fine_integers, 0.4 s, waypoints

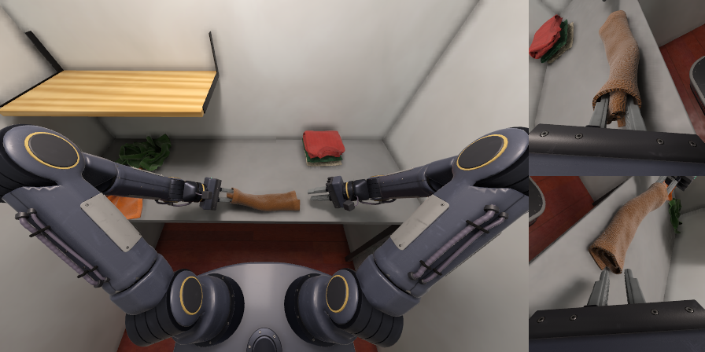R 414 -190 876, 25 78 -57, 43 44 79, 22. L 416 122 866, 27 -76 -59, -78 19 -60, 22. Base. Head 0 52. Camera 48 0 1468, 61 0 -79, 0 -100 0
41388,-18951,87586,8015,26580,14479,2223,41589,12234,86641,13562,-22823,13183,2164,0,0,0,-4,9082

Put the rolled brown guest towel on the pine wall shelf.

41579,-18612,88494,-3094,24994,12530,3017,41585,12231,86643,13560,-22822,13181,2154,4,-10,1,23,9064
